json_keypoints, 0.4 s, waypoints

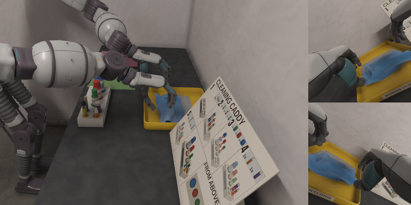R 802 -382 102, 35 0 -93, 93 -2 35, 48, tips 21 24 153, 30 92 154, 6 92 154. L 800 -181 103, 35 -1 -94, -94 1 -35, 47, tips 21 -24 153, 29 -92 155, 6 -92 154. Base. Camera 716 -1167 611, 6 84 -54, 100 -4 6
{"right": {"points": [759.1, -382.9, 214.4, 770.1, -381.8, 90.2, 833.2, -383.2, 114.2], "thumb": [21.3, 24.1, 153.1], "index": [29.7, 92.2, 154.1], "middle": [5.8, 91.8, 154.3]}, "left": {"points": [758.1, -179.6, 215.8, 768.2, -180.9, 91.6, 831.2, -181.4, 115.0], "thumb": [21.3, -24.2, 153.1], "index": [29.5, -91.9, 154.7], "middle": [5.7, -91.6, 154.2]}, "base": [0.0, 0.0, 0.000]}

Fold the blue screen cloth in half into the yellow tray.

{"right": {"points": [758.8, -383.2, 224.7, 769.6, -382.0, 100.5, 832.8, -383.4, 124.3], "thumb": [21.5, 24.2, 153.1], "index": [29.6, 92.8, 154.3], "middle": [5.7, 92.3, 154.5]}, "left": {"points": [758.2, -179.8, 225.9, 768.1, -180.8, 101.6, 831.3, -181.4, 124.9], "thumb": [20.8, -23.5, 153.7], "index": [29.3, -91.6, 154.7], "middle": [5.7, -92.4, 154.6]}, "base": [-0.1, -0.2, 0.000]}
